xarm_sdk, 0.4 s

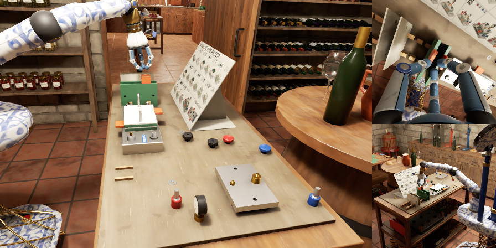R 677 163 188, 20 1 -98, -1 -100 -1, 14, tips 0 -15 147, 13 8 146, -13 8 146. Base. Camera 594 -962 479, 22 87 -45, 97 -23 4
arm.set_servo_cartesian([676.9, 162.9, 187.9, -179.3, -11.6, -0.8])
arm.set_gripper_position(85)
arm.move_thumb(0.0, -15.3, 146.5)
arm.move_index(13.0, 7.9, 146.2)
arm.move_middle(-12.8, 7.6, 146.3)
base.move(0.0, 0.0, 0.0)

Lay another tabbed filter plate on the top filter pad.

arm.set_servo_cartesian([677.0, 162.9, 183.4, -179.3, -11.7, -0.7])
arm.set_gripper_position(93)
arm.move_thumb(0.0, -16.9, 146.5)
arm.move_index(14.5, 8.4, 146.2)
arm.move_middle(-14.4, 8.6, 146.3)
base.move(-0.1, 0.0, 0.0)
